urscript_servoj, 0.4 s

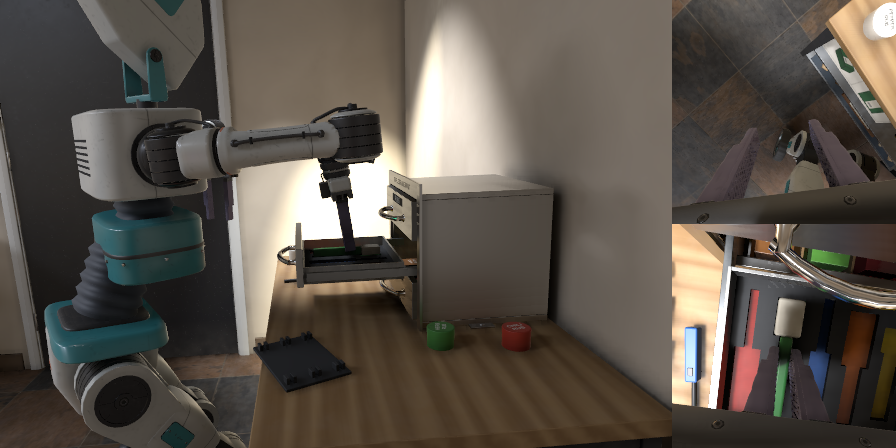R joints 96 41 -94 109 -94 90 98, 457 -176 139, 12 -7 -99, -50 -87 0, 14. L joints 71 79 -60 129 -86 101 -100, 331 330 159, 0 0 -100, 50 -87 0, 62. Torso joints 291. Base. Camera -200 -1098 417, 55 81 -20, 82 -56 -4
servoj([1.6749, 0.7123, -1.6351, 1.9096, -1.6353, 1.5726, 1.7174]) # right
rq_move(227) # right
servoj([1.2352, 1.3767, -1.0466, 2.2525, -1.4923, 1.7607, -1.7540]) # left
rq_move(131) # left
set_torso([0.291])
set_base([0.000, 0.000, 0.0000])

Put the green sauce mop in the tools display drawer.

servoj([1.6625, 0.7113, -1.6422, 1.9093, -1.6488, 1.5627, 1.7281]) # right
rq_move(197) # right
